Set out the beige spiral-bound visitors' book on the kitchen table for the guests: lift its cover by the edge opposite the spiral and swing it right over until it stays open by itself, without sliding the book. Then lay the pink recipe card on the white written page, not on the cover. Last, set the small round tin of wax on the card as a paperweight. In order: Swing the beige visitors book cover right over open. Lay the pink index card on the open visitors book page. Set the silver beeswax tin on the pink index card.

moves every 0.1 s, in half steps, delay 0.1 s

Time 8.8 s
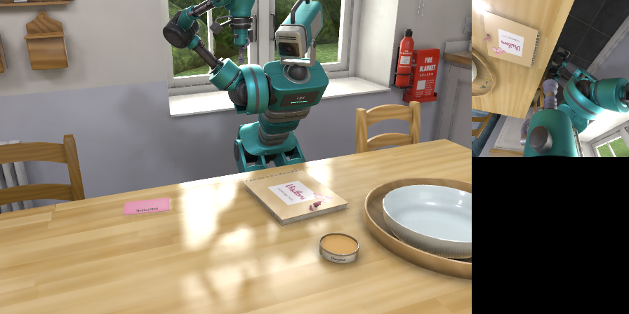C522 R502558571500600500418500557040e454539616

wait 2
R500502500
Re496492499
Re494486500
Re492484500
Re491484499
Re491480499
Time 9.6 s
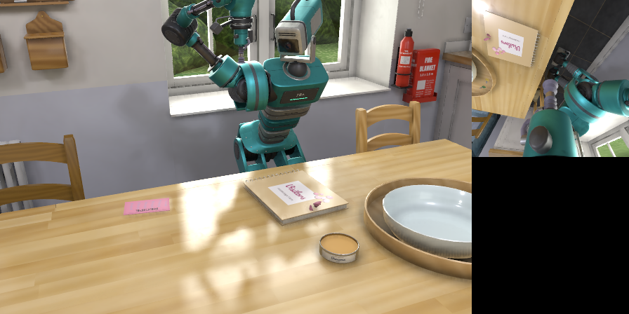C522 R502558571500600500418500557040e452536616

Re491478499
Re489476497
R499502498e489474497
Re489472499
Re491472497
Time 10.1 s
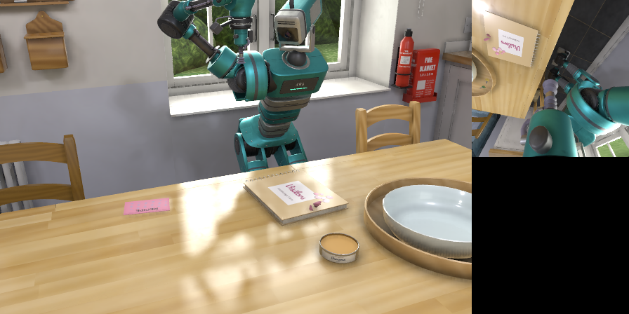C522 R502558571500600500418500557040e449529615

Re491472497
Re491470497
Re491468497
Re492466496
Re492466496
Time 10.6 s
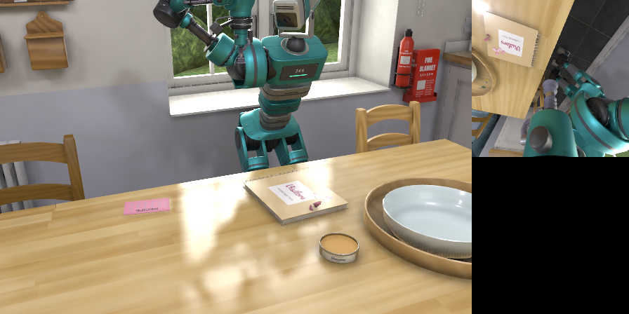C522 R502558571500600500418500557040e447520614

Re494468495
R500500500e497472497
R500498500e497476499
Re497480499
R500498500
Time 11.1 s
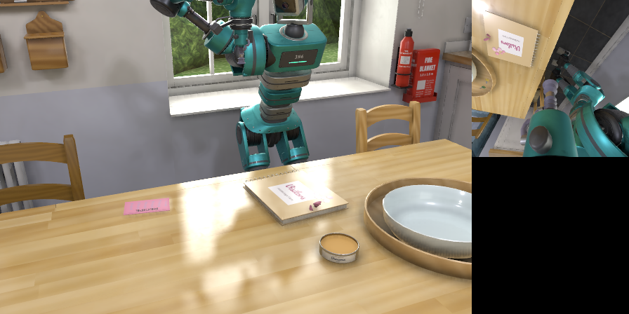C522 R502558571500600500418500557040e446512613

Re498490501
hold
hold
hold
hold
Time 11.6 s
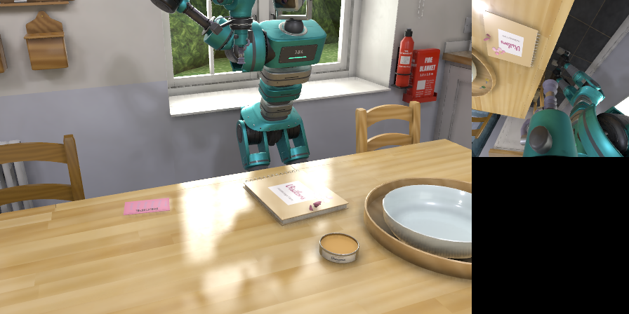C522 R502559571500600500418500557040e446511613

hold
R502502499501498496500
R508508498502494487500e492508500
R515516493501488477500e487514504
R520524490500482466500e480526502
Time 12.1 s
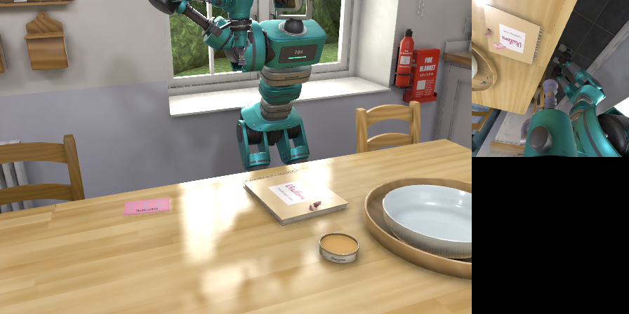C522 R504560570509600501415507553040e444513613

R527530485498480454500e473536502
R533530477493480445500e471544501
R537532470488480441500e470552499
R539532463480486437500e470560497
R536532455474492437500e470564497
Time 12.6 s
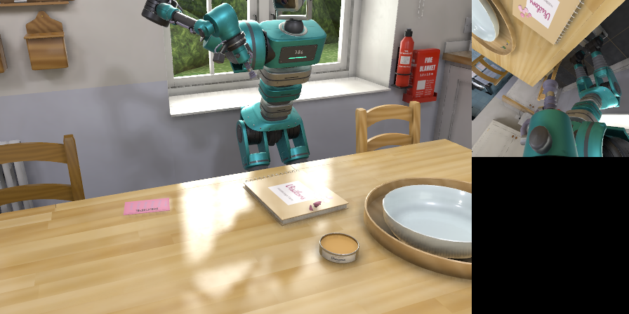C522 R513569563557582499423554535040e436526613

R530534447470500442500e473568494
R521542441466510452500e478572490
R515554441465518463500e482572489
R507568443467524475500e488570487
R502580451473526487500e493564485
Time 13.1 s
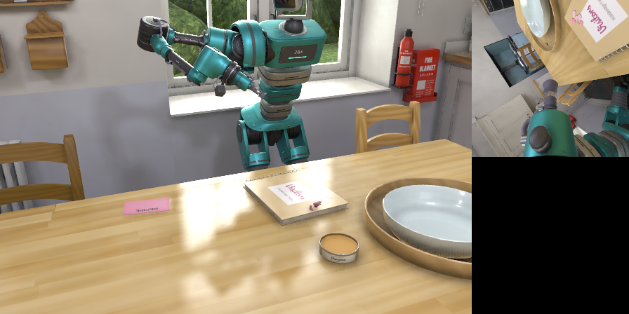C522 R518583548583549472455587518040e431545610

R499590463480526502500
R497594476485524513500
R496592489489518518500
R496586499494512521500
R495574506498508521500
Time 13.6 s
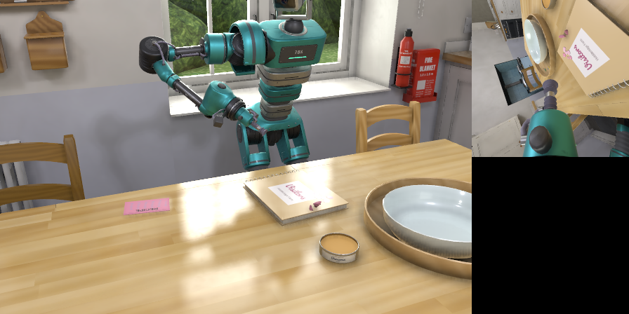C522 R517607542570551451449584515040e432559604

R497556509500506519500
R497536509500502513500
R497516505
R500506500501500502500
R500500500
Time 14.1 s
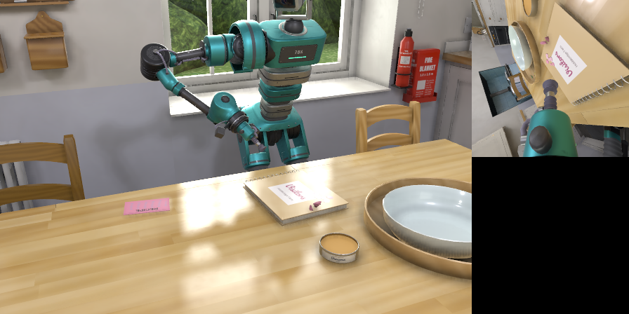C522 R517616543564558450441579516040e433563603

hold
hold
R501500496498502501500
R498500482494506502500
R492502454489512505500
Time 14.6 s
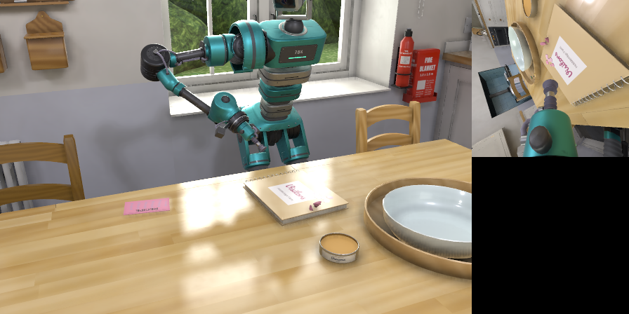C522 R516616541561557446440579516040e433564603

R485504425483518512500
R483506405480524517500
R479510391482530522500
R478518389490534528500e546580460
R486528400500532534500e563584453
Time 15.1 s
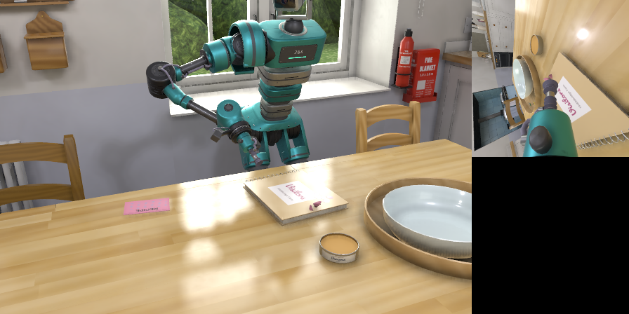C522 R511619516537558427431570520040e441580595

R497536417513524536500e576580449
R514538439524516537500e586568446
R533540465535506533500e594556446
R550536486541494529500e596542451
R559528502541484525500e591528457
